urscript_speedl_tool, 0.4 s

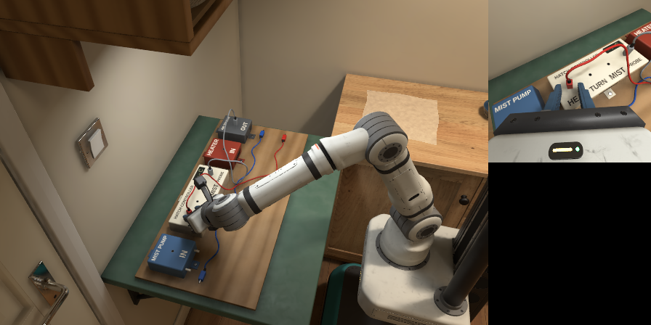R -167 909 727, -52 67 53, 70 -2 71, 32. Camera 990, -2 70 71, 100 3 0

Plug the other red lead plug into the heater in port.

speedl(in_tool([0.022, 0.015, -0.174, -0.14, -0.11, -0.39]), a=5)
rq_move(181)
